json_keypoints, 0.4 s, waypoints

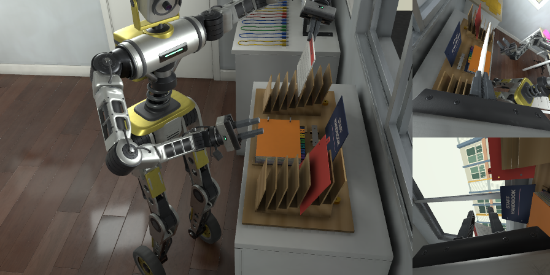R 432 61 1051, 71 63 32, 28 16 -95, 30. L 348 425 1194, 33 -70 -63, -74 -61 28, 3. Base. Camera 1175 -778 1894, -60 51 -62, 67 74 -5
{"right": {"points": [346.1, -14.1, 1013.2, 424.6, 56.9, 1075.1, 438.6, 65.1, 1027.5]}, "left": {"points": [307.8, 508.8, 1270.6, 339.1, 418.0, 1197.7, 356.3, 432.1, 1191.2]}, "base": [0.0, 0.0, 0.000]}

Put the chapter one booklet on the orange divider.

{"right": {"points": [349.8, -2.7, 1023.0, 425.1, 62.6, 1094.5, 442.2, 73.9, 1048.5]}, "left": {"points": [366.5, 477.1, 1257.6, 383.0, 376.7, 1193.2, 396.7, 387.3, 1183.2]}}
